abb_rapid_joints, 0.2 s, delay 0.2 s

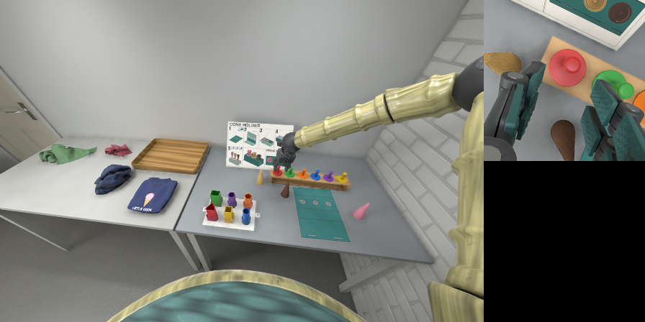R joints 121 24 35 105 -91 -36 68, 807 -115 955, 34 5 -94, 15 -99 0, 49. Torso joints 714. Base. Camera 133 11 1570, 74 10 -66, 13 -99 0
MoveAbsJ [121.2,23.5,35.1,104.5,-90.6,-36.1,67.8], vmax, fine, tool0;
g_MoveTo 49.2;
Set_torso [714.1];
Set_base [0.0,0.0,0.0];

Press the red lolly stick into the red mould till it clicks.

MoveAbsJ [115.9,21.7,35.4,97.8,-89.9,-34.6,64.9], vmax, fine, tool0;
